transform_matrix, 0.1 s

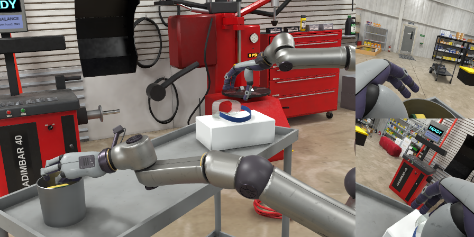R 436 -450 1231, 31 -6 -95, 77 -57 29, 84, tips 16 1 137, 27 101 138, 6 102 138, -16 102 134. L 867 113 1107, 70 -42 -59, -66 -69 -29, 72, tips 17 -7 137, 27 -96 138, 6 -96 138, -11 -31 88. Camera 316 987 1509, 23 -94 -25, -97 -23 -5
right matrix: 0.559 0.767 0.315 0.436 0.818 -0.572 -0.059 -0.450 0.134 0.291 -0.947 1.231; gripper: 0.084; thumb: 0.016 0.001 0.137; index: 0.027 0.101 0.138; middle: 0.006 0.102 0.138; ring: -0.016 0.102 0.134
left matrix: 0.286 -0.659 0.695 0.867 -0.586 -0.695 -0.417 0.113 0.758 -0.288 -0.585 1.107; gripper: 0.072; thumb: 0.017 -0.007 0.137; index: 0.027 -0.096 0.138; middle: 0.006 -0.096 0.138; ring: -0.011 -0.031 0.088

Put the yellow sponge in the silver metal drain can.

right thumb: 0.017 0.002 0.137; middle: 0.005 0.102 0.137
left matrix: 0.287 -0.659 0.695 0.867 -0.586 -0.695 -0.417 0.113 0.758 -0.288 -0.585 1.109; index: 0.026 -0.096 0.138; middle: 0.005 -0.095 0.138
